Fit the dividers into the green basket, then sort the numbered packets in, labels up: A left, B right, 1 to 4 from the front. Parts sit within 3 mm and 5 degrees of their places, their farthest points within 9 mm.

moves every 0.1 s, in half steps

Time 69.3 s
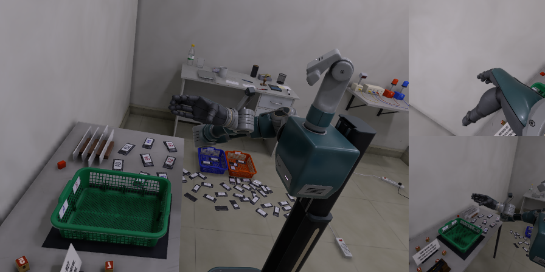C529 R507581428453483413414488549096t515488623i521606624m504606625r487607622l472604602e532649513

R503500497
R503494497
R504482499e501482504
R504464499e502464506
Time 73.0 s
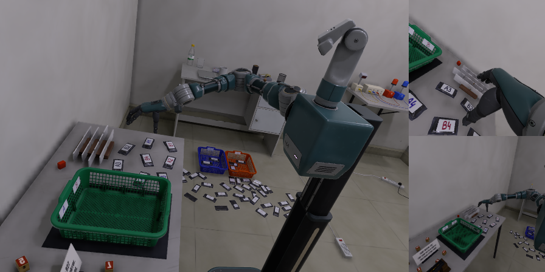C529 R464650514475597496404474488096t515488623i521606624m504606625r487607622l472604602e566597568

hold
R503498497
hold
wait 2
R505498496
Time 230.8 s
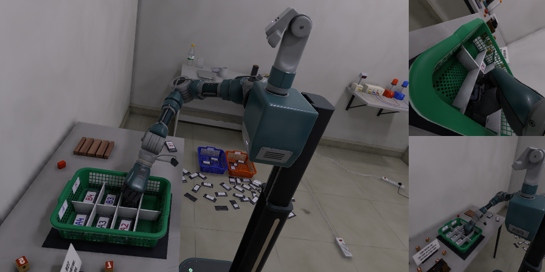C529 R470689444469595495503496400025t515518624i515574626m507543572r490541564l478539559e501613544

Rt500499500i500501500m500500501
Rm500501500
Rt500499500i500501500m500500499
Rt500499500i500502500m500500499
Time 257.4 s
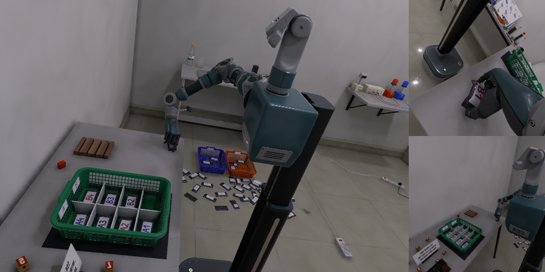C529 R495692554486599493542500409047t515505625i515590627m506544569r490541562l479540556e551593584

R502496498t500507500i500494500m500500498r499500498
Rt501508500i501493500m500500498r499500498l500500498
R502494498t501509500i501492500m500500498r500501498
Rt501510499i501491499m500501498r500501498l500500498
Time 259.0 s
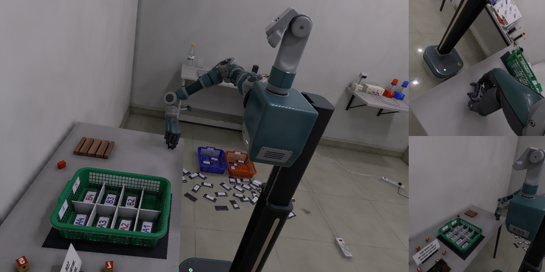C529 R495691554486599493542499409023t515522624i515576626m506544567r490541561l478540555e551593584

R502496498i500498500m500500504r500499502l501500502
R502480498t499501500m500500504r500500502
R502460498r500500502
R502434498l500500501
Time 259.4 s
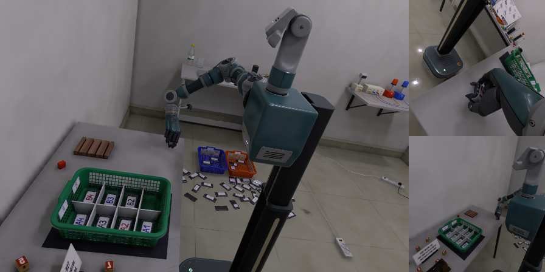C529 R495687554486599493542499409026t515520625i515578626m506543569r490541564l479540557e553592585

R499414496m500500503
R499400484500502500500
R499398468
R497418436500506498500m500500503
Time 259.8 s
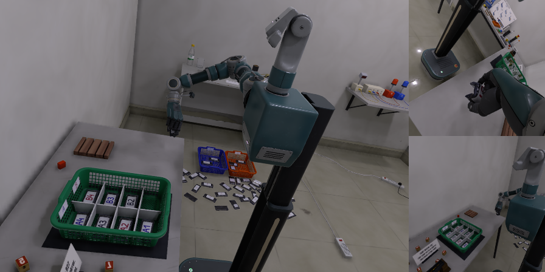C529 R495668551486599493542499409026t515519625i515578626m506543570r490541564l479540558e561587586

R496444407500510498500
R493474388500512498500i500496499
R494490383500512498500
R496500381500512498500
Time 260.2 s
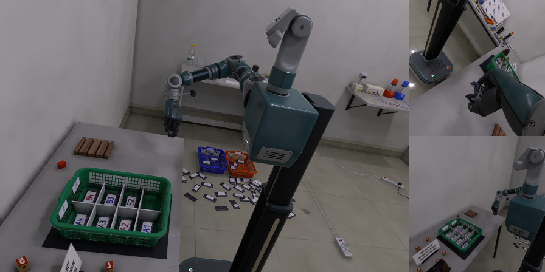C529 R494661530487599494535499406027t515519625i515579626m506543570r490541564l479540558e558588586

R494498381498512500500
R494498381498512500500e443510489
R496498381498514500500e436506485
R496498381498514500500
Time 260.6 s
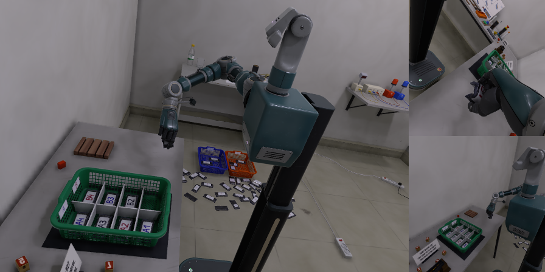C529 R492661506487599495526498404027t515519625i515579626m506543570r490541564l479540558e546590583

R496500381498512498500
R496500381498512498500
R494498381500514498500
R496498383500514500500
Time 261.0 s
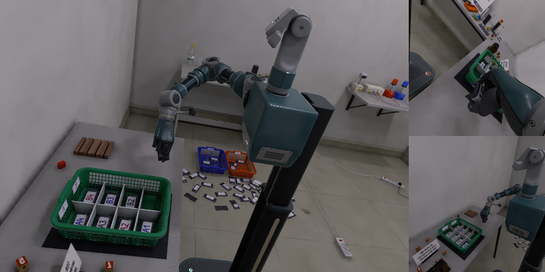C529 R490661482489599495518497402027t515519625i515579626m506543570r490541564l479540558e528594575

R494498383498512500500e410510438
R494500383498512500500e411508430
R494502383498514498500e413510420
R495518391498512498500e428526423
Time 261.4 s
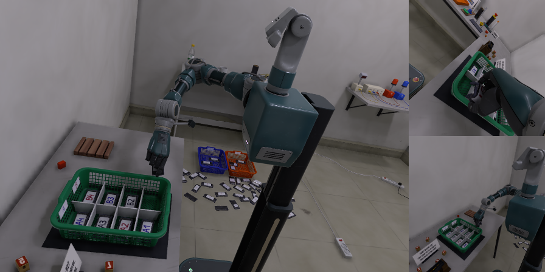C529 R489661458489599496509497400027t515519625i515579626m506543570r490541564l479540558e509596561

R496536405498510500500
R500560439500508500500
R503576469
R503580491
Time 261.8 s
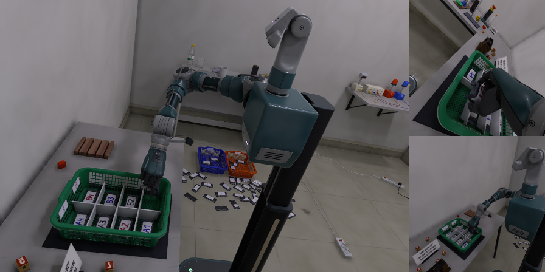C529 R488672444490599496504496400027t515519625i515579626m506543570r490541564l479540558e501605549

R502572498
R502558500
R504546499
R502536500e501512496
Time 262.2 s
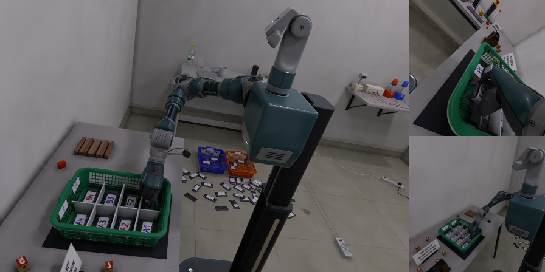C529 R488685444490599496504496400027t515519625i515579626m506543570r490541564l479540558e502612547

R502532500
R502520498
hold
hold
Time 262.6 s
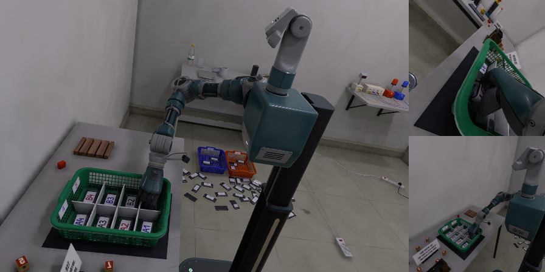C529 R488690444490599496504496400027t515519625i515579626m506543570r490541564l479540558e502614546

R502498500
Rt500503500i500497500
Rt500501500i500499500m500500501
Rt500499500i500501500
Rt500499500i500501500
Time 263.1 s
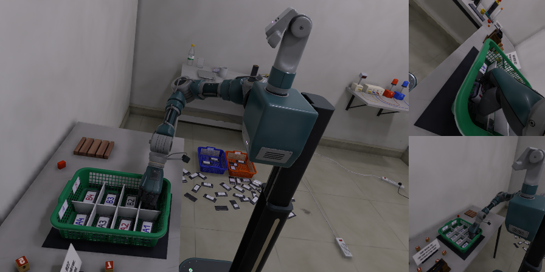C529 R488690444490599496504496400029t515518625i515581626m506543570r490541564l479540558e502614546

Rt500499500i500501500
Rt500499500i500501500
Rt500494500i500504500
Rt500487499i500511500m500500502r500500501l500500501
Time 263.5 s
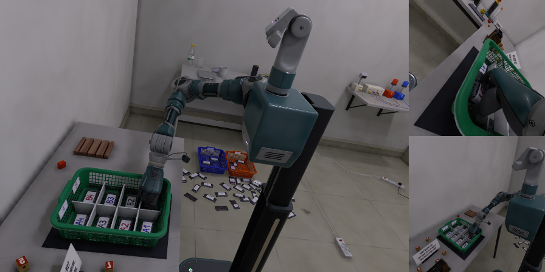C529 R488690444490599496504496400033t515515625i515583626m506543571r490541564l479540558e502614546

Rt500482498i501516499
Rt500484498i501514499m500501502
Rt500490498i501508498m500501502r500500501l500499501
Rt500497500
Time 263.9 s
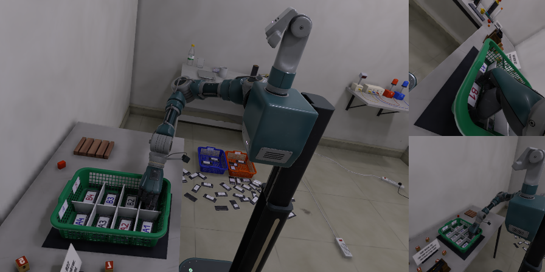C529 R488690445490599496503496400057t515498624i515597626m506544573r490541565l478539559e502614546

Ri500506498
Rt500499500
hold
Rt500501500i500499500
R505498495504502501500t500505500i500495500
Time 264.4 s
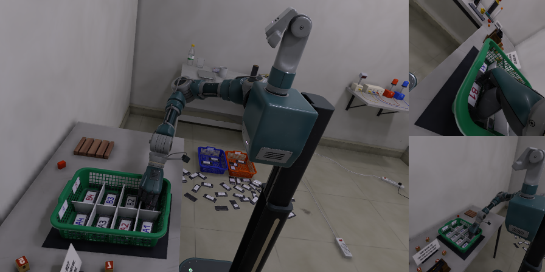C529 R488690445490599496503497400056t515499624i515597625m506544574r490541566l478539560e502614546

R507498493508504501500i500494500
Rt500505500i500494500
Rt500502500
Rt500504501i500496501m500500498r500500498l501501498
Rm500500497r500500497
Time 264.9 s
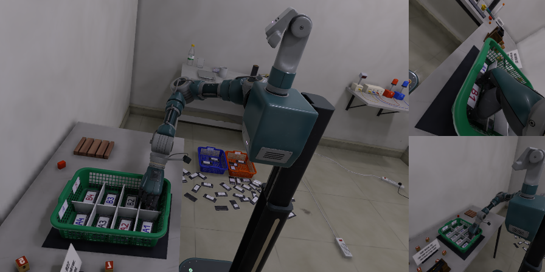C529 R488689444490599500502500400049t515503624i515591625m506544574r490541566l478539559e501614545

Rt500506500i500495500m500500497l501500497
Rm500500497r500500497l500500498
Rm500500497l500500498
hold
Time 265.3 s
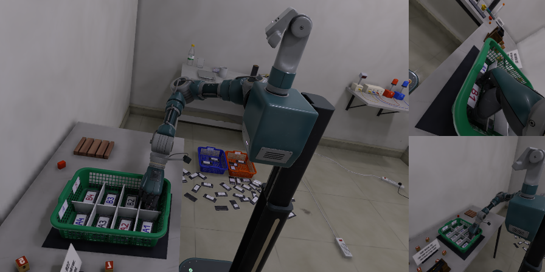C529 R488689444490599500502500400047t515505624i515590625m506544570r490541562l479539556e501614545

R500502500500498500500l500501499
Rt501503500
R498500500500498500500i500497500
Rt500502500m500500501l500500501
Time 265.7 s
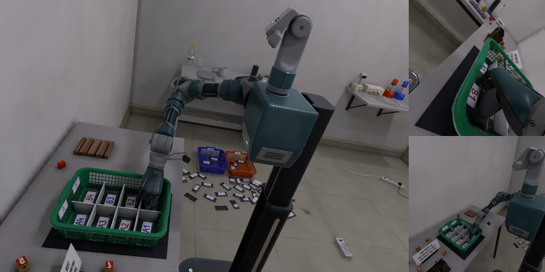C529 R488689444490599499503500400047t515505624i515590625m506544569r490541561l479540555e501614545

Rt499501500i500498500m500500502r500500501
Rr500500502l500499502
Ri500499501m500500502
hold
R502498498t500501500r500500501l501500501
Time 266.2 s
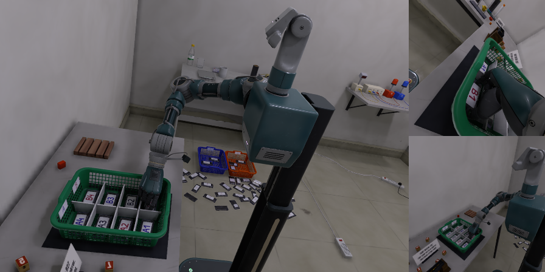C529 R488689444490599499503500400047t515505624i515591625m506544571r490541563l478539557e501614545

R502478498m500500501
R502452498
R502422498
R502404500
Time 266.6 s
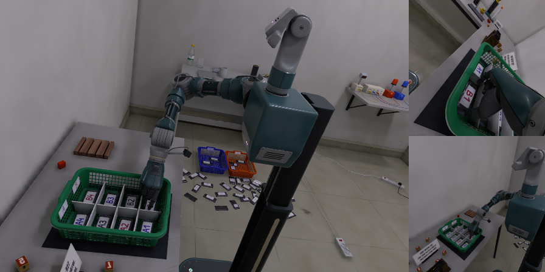C529 R488681444490599499503500400046t515505624i515589626m506544572r490541564l479539558e500609546

R498392502502500502500t500501500i500501499m500500502r500500502l500500502
R493394507i500501500m500500501r500500501l500500501e495434517
R476408528t500501500i501500500e507432529
R459430554t500499500i500499500m500500501r500500501e526450546
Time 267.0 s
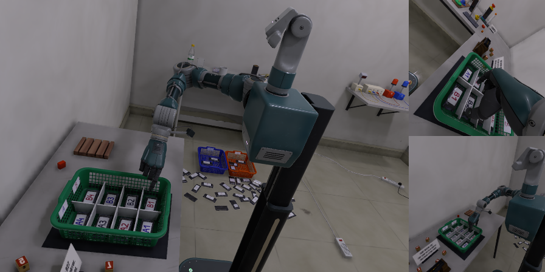C529 R486659447489599500503500400046t515506624i515590626m506544573r490541565l479539559e500597550

R442460575t500499500i500498500l500500501e540474554
R435486584e544488553
R432498587
R432502587502500498500
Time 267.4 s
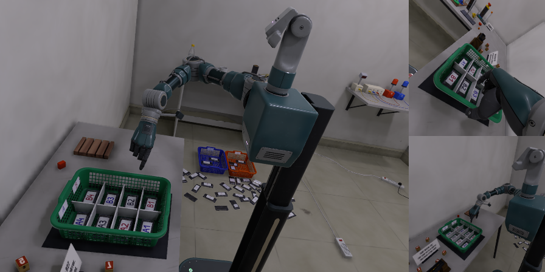C529 R473654464489599499503500400046t515505624i515588626m506544574r490541566l479539560e508593561

R435502584
R440500577
R454500561
R469500542
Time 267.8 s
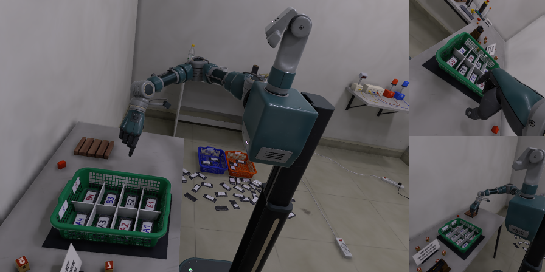C529 R461654479490599499503500400046t515505624i515588626m506544574r490541566l479539560e513594565

R485500519
R495498505
hold
hold
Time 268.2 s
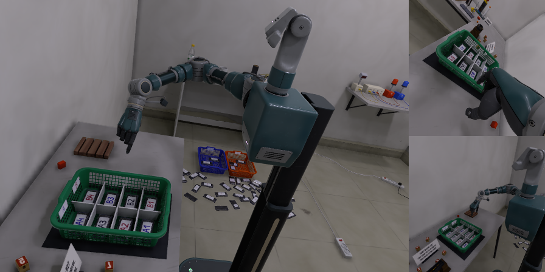C529 R458654483490599500503500400046t515505624i515588626m506544574r490541566l479539560e514594566

hold
hold
hold
hold
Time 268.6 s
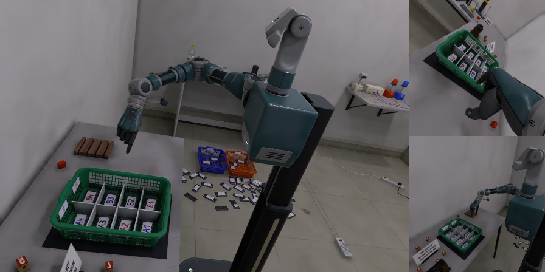C529 R458654483490599500503500400046t515505624i515588626m506544574r490541566l479539560e514594566

hold
hold
hold
hold
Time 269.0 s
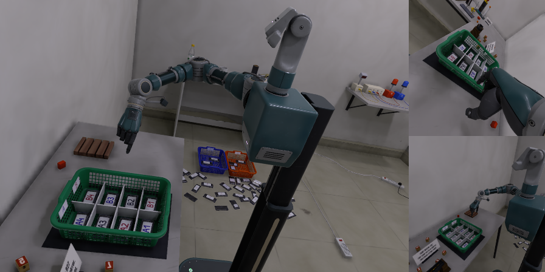C529 R458654483490599500503500400046t515505624i515588626m506544574r490541566l479539560e514594566

done
